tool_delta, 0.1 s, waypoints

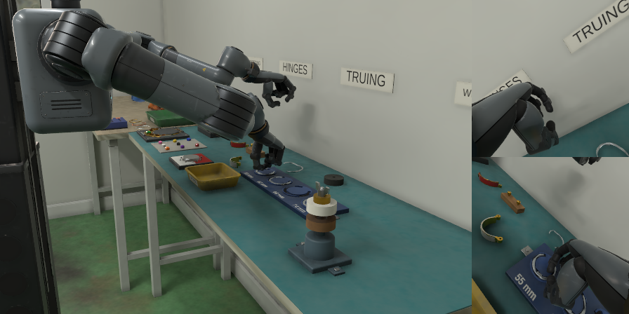R 81 405 1271, -10 99 1, 77 7 63, 0, tips 17 35 107, 25 55 109, 6 44 69, -13 41 62. L 148 231 1423, 36 93 11, -80 36 -47, 7, tips 17 -30 108, 25 -63 109, 6 -44 75, -13 -40 67. Camera 433, 0 27 96, 100 1 0

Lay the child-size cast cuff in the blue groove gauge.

R500500491500500500505t500496500i501506500m500500502r500500502 L499500499500500500499t500500500i500500500m500500500r500500500
